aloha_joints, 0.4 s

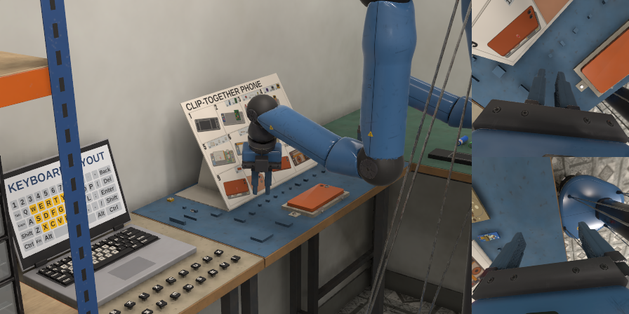R joints 0 -22 129 0 -106 -88, 293 -214 66, 0 0 -100, -100 3 0, 94. L joints -3 -7 115 9 -98 130, 423 162 66, 16 -17 -97, -81 -58 -3, 20. Torso joints 771. Base. Camera -528 1428 706, 60 -73 -33, -78 -62 -3
[-0.051, -0.119, 2.000, 0.165, -1.707, 2.275, 0.21, -0.002, -0.386, 2.244, 0.004, -1.857, -1.536, 1.00, 0.771, 0.000, 0.000, 0.000]

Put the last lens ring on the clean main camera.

[0.306, -0.010, 1.857, 0.332, -1.665, 2.110, 0.21, -0.003, -0.386, 2.243, 0.003, -1.857, -1.535, 1.00, 0.771, 0.000, 0.000, 0.000]
